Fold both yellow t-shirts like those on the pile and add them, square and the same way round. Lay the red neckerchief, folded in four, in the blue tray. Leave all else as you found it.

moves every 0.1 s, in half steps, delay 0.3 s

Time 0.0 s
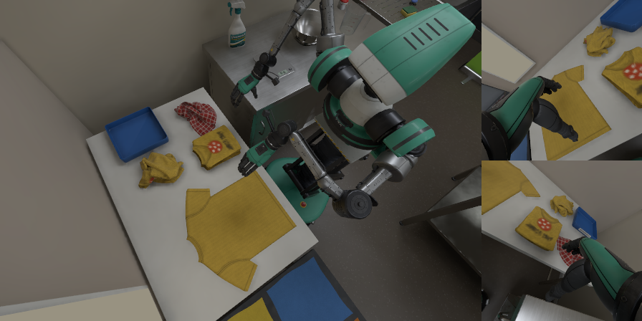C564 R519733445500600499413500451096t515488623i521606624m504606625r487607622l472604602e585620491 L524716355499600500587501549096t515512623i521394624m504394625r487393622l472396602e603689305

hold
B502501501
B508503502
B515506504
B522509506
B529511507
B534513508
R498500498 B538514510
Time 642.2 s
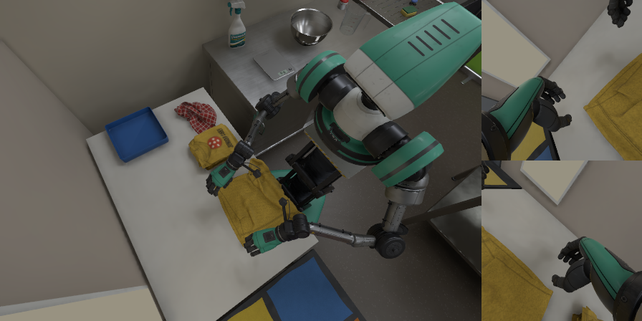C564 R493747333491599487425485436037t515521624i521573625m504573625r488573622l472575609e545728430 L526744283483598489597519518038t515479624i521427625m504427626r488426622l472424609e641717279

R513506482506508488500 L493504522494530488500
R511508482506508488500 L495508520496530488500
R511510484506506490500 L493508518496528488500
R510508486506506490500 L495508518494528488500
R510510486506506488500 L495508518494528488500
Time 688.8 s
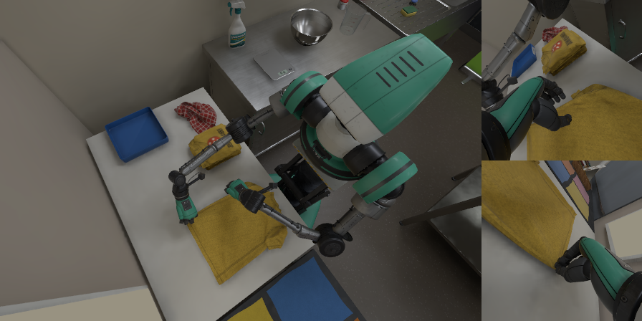C564 R460772309485598484552494415000t514541624i521549625m506549626r488547621l473549609e511717393 L512750335500600499555499417036t515479624i521428625m504428625r487428622l472426609e595731283

hold
hold
L502502506498500500500t500494500i500504500m500505500r500506500l500506500
L504504514496500500500t500488500i500510500m500511500r500511500l500512500
L507508522492500498500t500488500i500511500m500512500r500512500l501512500
L509512528490500498500t500495500m500504500r500505500l501504500
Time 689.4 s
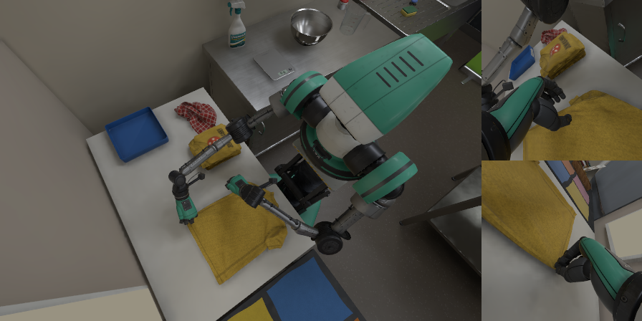C564 R460772309485598484552494415000t514541624i521549625m506549626r488547621l473549609e511717393 L513750338501600499555499417036t515479624i521428625m504428625r487428622l472426609e595731284

L509514528490502498500t501492498i500503499m500502499r500504500l500503500
L509516526490502498500t500499500i500501500m500503500l500502500
L509518524488500498500t500496499i500501500m500502500
L511518524488500498500t501486495i499508498m500504499
L511518522488500498500t500499500i500502500m500502500
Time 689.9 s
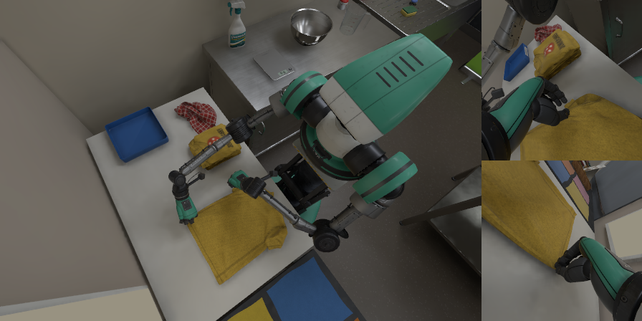C564 R460772309485598484552494415000t514541624i521549625m506549626r488547621l473549609e511717393 L515753343502600491555492417010t516464624i521440625m504439625r487440622l472438609e593732286

L509518520490500498500t500496499i500502500m500502500
L509522518490502498500t499507503i500498502m500500501
L511522516488502498500t500498500i500501500m500501500
L513524516486502498500t500505501i500499500m500499500
L513524516488502498500t500503501
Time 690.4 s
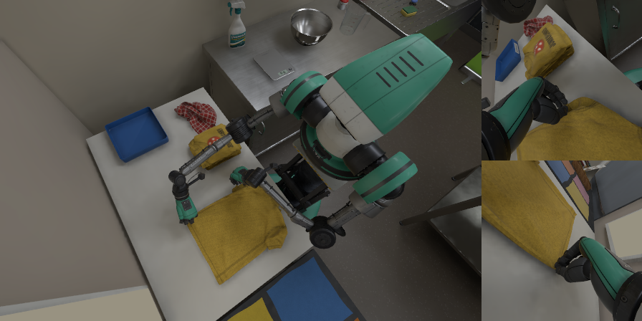C564 R460772309485598484552494415000t514541624i521549625m506549626r488547621l473549609e511717393 L517759349504598480554481418001t515459623i521443625m504443625r487442622l472440609e591732290

L508526512488502498500m500499500
L506526508488500498500
L504526504492500500500
L504522502
L502516498
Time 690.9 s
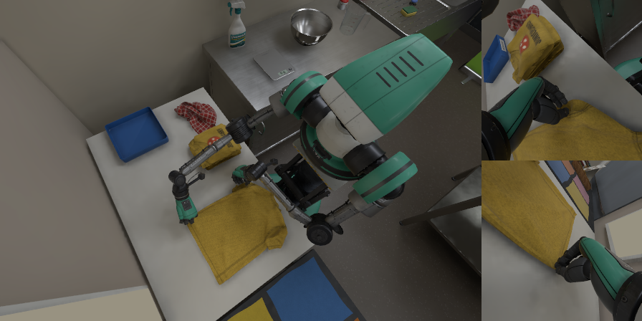C564 R460772309485598484552494415000t514541624i521549625m506549626r488547621l473549609e511717393 L520766352505595469553471420007t515464625i521442625m504442625r487442622l472440609e589732293

L502510498500500500500
L502506500
hold
hold
hold
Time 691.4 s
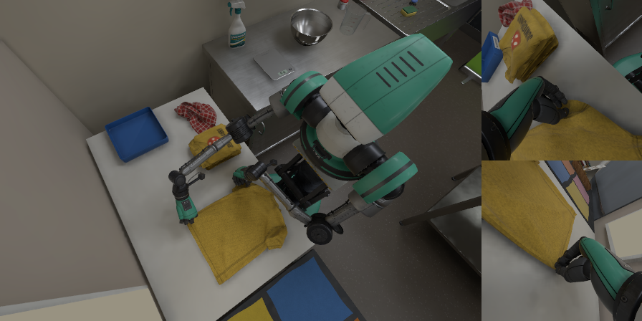C564 R460772309485598484552494415000t514541624i521549625m506549626r488547621l473549609e511717393 L520770352505594467553470421007t515464625i521442625m504442625r487442622l472440609e590733293

L500500500
L500502498
hold
L502502498
L502504500
L500504500
hold
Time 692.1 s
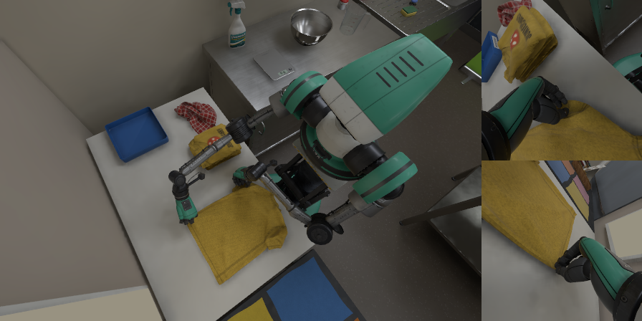C564 R460772309485598484552494415000t514541624i521549625m506549626r488547621l473549609e511717393 L520770352505594467553470421007t515464625i521442625m504442625r487442622l472440609e590733293

L500500498
hold
hold
hold
hold
hold
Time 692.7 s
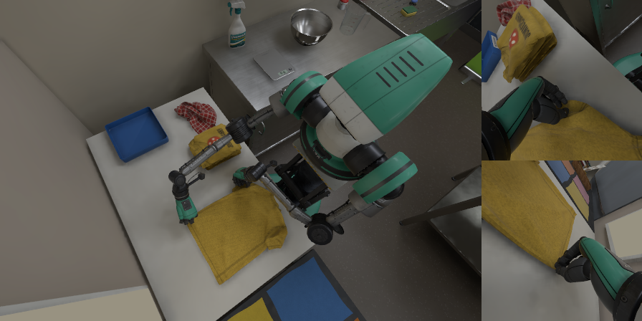C564 R460772309485598484552494415000t514541624i521549625m506549626r488547621l473549609e511717393 L520771351505594467553470421007t515464625i521442625m504442625r487442622l472440609e591734293

L500502500
hold
L500504500
L500504498
L502504498
hold
Li500499501
hold
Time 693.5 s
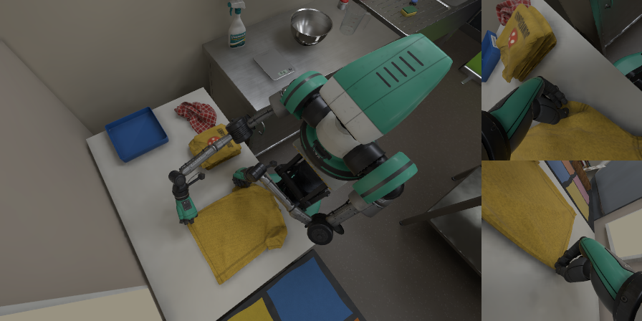C564 R460772309485598484552494415000t514541624i521549625m506549626r488547621l473549609e511717393 L520772351505594467553470421006t515464625i521443625m504442625r487442622l472440609e591734293

hold
L500502502500502500500
L500502504502506500500i501498501
L502502508502510500500i501497501
L502504510504514500500
L502504514504518500500i500496501
L503504516506518498500i500495502
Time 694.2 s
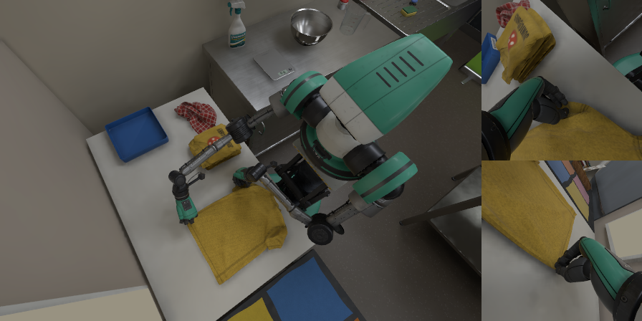C564 R460772309485598484552494415000t514541624i521549625m506549626r488547621l473549609e511717393 L520772352504595468551471419005t515464625i521445625m504442625r487442622l472440609e591734293

L503506516506518498500i500494502
L503506516506518500500i501493502
L505506516506518500500i501491502
L504506514506520500500i501490503
L504506514506522498500i501489503
